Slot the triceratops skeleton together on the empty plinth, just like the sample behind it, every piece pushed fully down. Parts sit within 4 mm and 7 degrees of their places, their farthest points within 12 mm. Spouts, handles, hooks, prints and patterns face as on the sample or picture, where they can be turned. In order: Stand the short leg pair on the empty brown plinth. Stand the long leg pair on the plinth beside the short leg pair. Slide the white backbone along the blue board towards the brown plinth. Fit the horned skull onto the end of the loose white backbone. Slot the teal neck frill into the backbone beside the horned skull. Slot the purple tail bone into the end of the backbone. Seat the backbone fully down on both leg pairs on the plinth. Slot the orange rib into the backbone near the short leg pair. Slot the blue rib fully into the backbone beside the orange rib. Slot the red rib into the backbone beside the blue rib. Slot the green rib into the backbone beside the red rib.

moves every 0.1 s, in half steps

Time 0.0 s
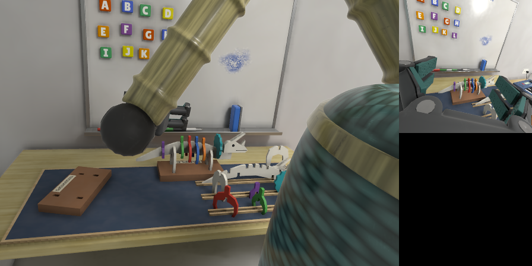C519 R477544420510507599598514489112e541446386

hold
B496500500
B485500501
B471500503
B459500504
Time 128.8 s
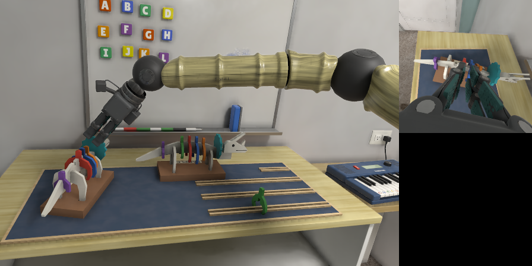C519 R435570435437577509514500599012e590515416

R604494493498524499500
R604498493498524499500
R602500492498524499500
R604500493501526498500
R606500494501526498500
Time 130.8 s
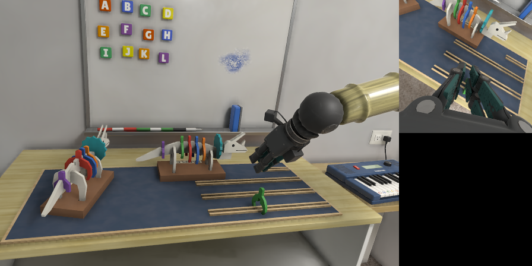C519 R546580429469577556588501548012e678501406

R522542510
R504524505
R500508500500502500500
R500500500
hold
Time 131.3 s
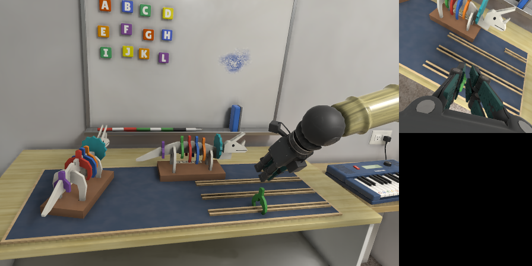C519 R549586430471577557589501545012e679504406

hold
hold
R498498499
R496498498
hold
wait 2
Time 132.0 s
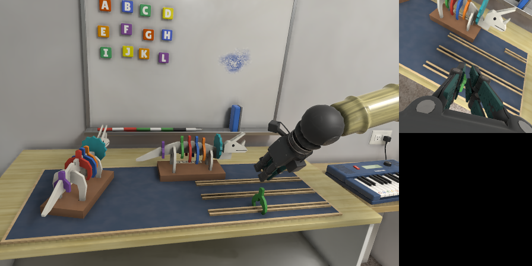C519 R549585430471577557589500545012e679503407

R504518505500500500520
R507536508498500499500
R505546512
R500544512
R497538510501500498500
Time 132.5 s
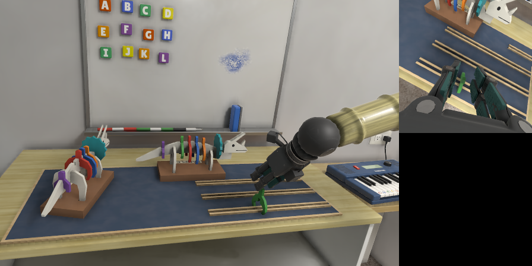C519 R550595433471578556589500545032e678507409

R496528507
R498516504
R499504502
hold
hold
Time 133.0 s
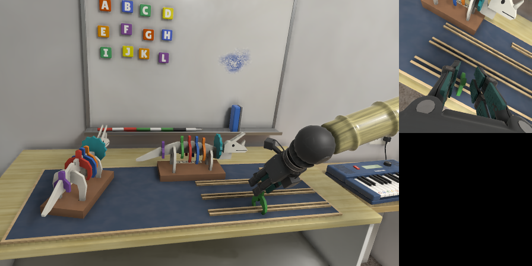C519 R550598434472578556589500545032e676509410

R498498504497500501500
R497496505
R498496504
hold
hold
R500500500500500500468
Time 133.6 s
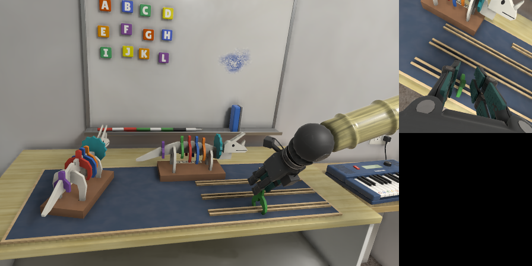C519 R549598435471578555589501545032e676509410

hold
hold
hold
hold
hold
R498486499
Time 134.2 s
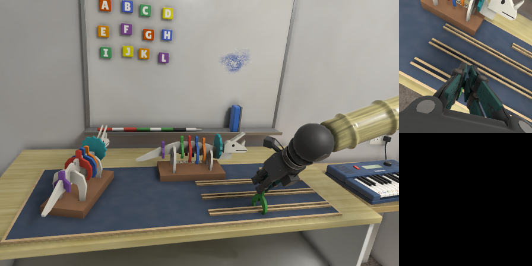C519 R549598435471578555589501545007e677509410

R498466499
R482450499500498500500
R452448497500494500500e467472502
R422450496500488500500e440470510
R404458496500482500500
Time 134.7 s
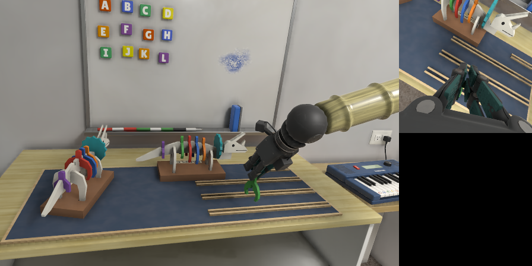C519 R540586435469578554587501550007e670502410

R397462496500478500500
R395464495502474501500
R395466495501474503500
R396466494499474502500
R396468494499474502500
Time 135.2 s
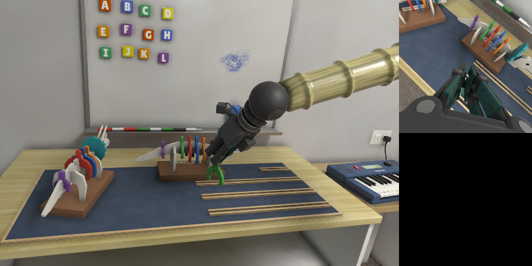C519 R511576434458579545573500568007e649494412

R394470494501472503500
R394470494502474501500
R394468494502474501500e425502507
R394472494499474502500
R394472497499474502500
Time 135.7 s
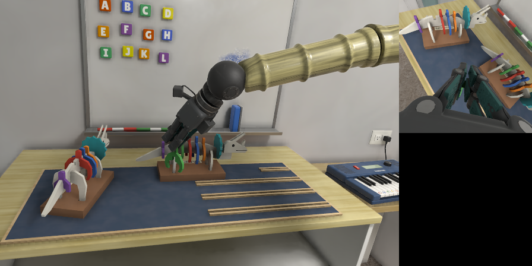C519 R482568432448579533554500584007e627493414

R395472495501474503500
R394474494501474503500
R394476494502474501500
R393478496502474501500
R393482496499474502500
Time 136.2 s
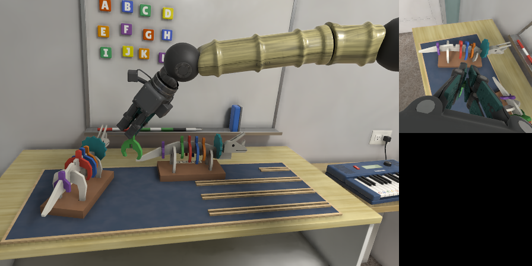C519 R453561431441579520532500595007e604498414

R391486495499474502500
R393492496501476503500
R392500494501476503500
R403518495501480503500
R424542497502486501500
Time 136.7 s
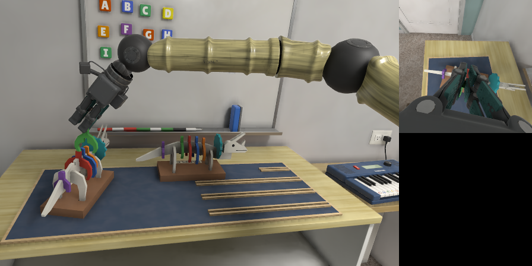C519 R426559430438579506511501599007e578513411

R453552499502492501500
R479552500
R498538504
R504518502
hold
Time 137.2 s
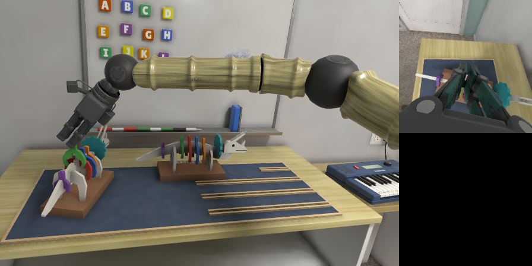C519 R417571430438578503506501600007e571521411

hold
hold
R497502501
R497506501
R497508501501500498500
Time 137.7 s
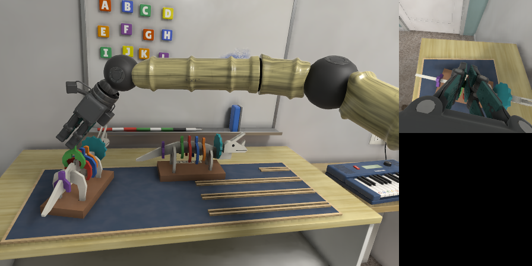C519 R417572430438578503506501600007e571521411

R500508500
R500510500
R500512500
R500516500
R501518498
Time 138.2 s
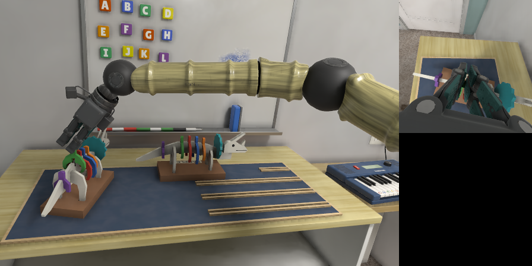C519 R417575430439579504506500600007e570522411

R501520498
R500528500
R500536500
R497542501
R499542502
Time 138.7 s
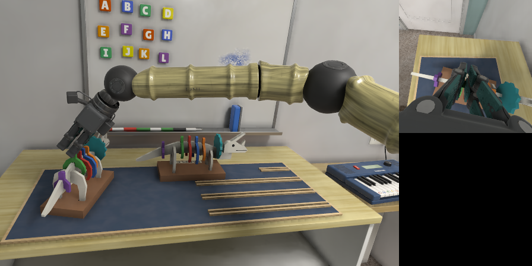C519 R417578430438578504506500600007e570524411

R500540500
R500532500
hold
R500508500
R500496500
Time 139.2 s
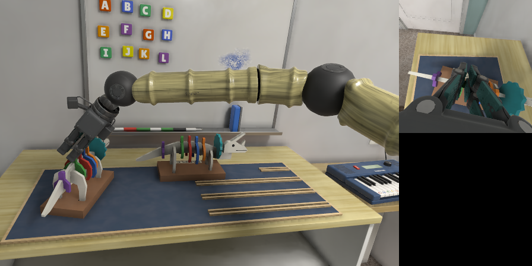C519 R417581430438578504506500600007e570525412

R500494500
hold
hold
R501498498500500500500
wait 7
R500498500500500500510
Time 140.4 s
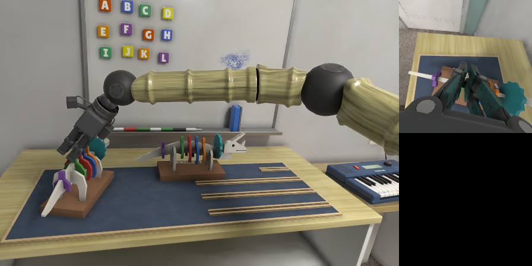C519 R417581430438579503506501600007e570525411

R500498500500500500505
hold
R500502500
R503498499
R507474499
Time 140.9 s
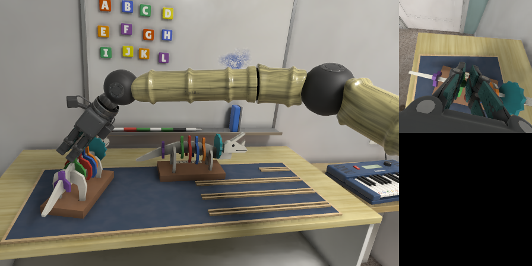C519 R417580430438579503506501600012e570525411

R514450499
R521438500
R525436500
R537436500
R550438496
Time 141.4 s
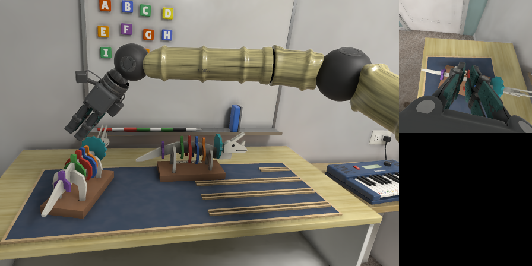C519 R425563429438579504506500600012e577516412

R564444496
R565452497
R556464498
R538476498
R520490497
